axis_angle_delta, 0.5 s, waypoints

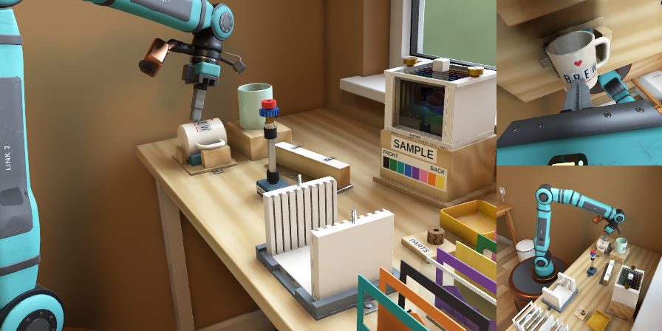R 590 80 869, -40 -5 -92, -36 -91 20, 2. Base. Camera -186 -886 1214, 65 67 -36, 70 -71 -7

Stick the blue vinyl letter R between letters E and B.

position: -0.7 0.4 0.2; gripper: 0.6
base: 0.0 0.0 0.0
